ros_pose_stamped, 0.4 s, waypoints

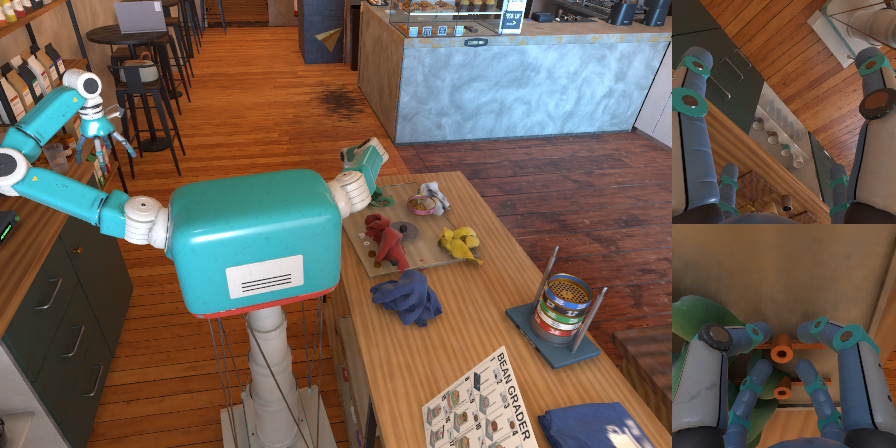R 562 -459 26, 0 0 -100, 72 70 0, 33, tips 0 -23 123, 23 0 123, 0 23 123, -23 0 123. L 333 374 462, 0 0 -100, 0 -100 0, 126, tips 0 73 123, 73 0 123, 0 -73 123, -73 0 123. Base. Camera -962 90 1073, 77 -25 -59, -30 -95 2
right_pose: {position: {x: 0.5623, y: -0.4592, z: 0.0265}, orientation: {x: -0.390, y: -0.921, z: -0.001, w: 0.001}}
right_gripper: {position: 0.0326}
right_thumb: {thumb_x: 0.0000, thumb_y: -0.0232, thumb_z: 0.1234}
right_index: {index_x: 0.0230, index_y: 0.0000, index_z: 0.1231}
right_middle: {middle_x: 0.0000, middle_y: 0.0228, middle_z: 0.1228}
right_ring: {ring_x: -0.0232, ring_y: 0.0000, ring_z: 0.1228}
left_pose: {position: {x: 0.3333, y: 0.3736, z: 0.4620}, orientation: {x: 1.000, y: 0.001, z: 0.000, w: 0.001}}
left_gripper: {position: 0.1261}
left_thumb: {thumb_x: 0.0000, thumb_y: 0.0727, thumb_z: 0.1231}
left_index: {index_x: 0.0728, index_y: 0.0000, index_z: 0.1231}
left_middle: {middle_x: 0.0000, middle_y: -0.0728, middle_z: 0.1231}
left_ring: {ring_x: -0.0728, ring_y: 0.0000, ring_z: 0.1231}
base: {forward: 0.0000, left: 0.0000, turn_left: 0.000}

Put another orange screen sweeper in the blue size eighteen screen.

right_pose: {position: {x: 0.5621, y: -0.4595, z: 0.0264}, orientation: {x: -0.390, y: -0.921, z: -0.001, w: 0.001}}
right_gripper: {position: 0.0232}
right_thumb: {thumb_x: 0.0000, thumb_y: -0.0172, thumb_z: 0.1234}
right_index: {index_x: 0.0150, index_y: 0.0000, index_z: 0.1231}
right_middle: {middle_x: 0.0000, middle_y: 0.0148, middle_z: 0.1228}
right_ring: {ring_x: -0.0153, ring_y: 0.0000, ring_z: 0.1228}
left_pose: {position: {x: 0.3330, y: 0.3737, z: 0.4620}, orientation: {x: 1.000, y: 0.001, z: 0.001, w: 0.001}}
base: {forward: -0.0001, left: 0.0000, turn_left: 0.000}
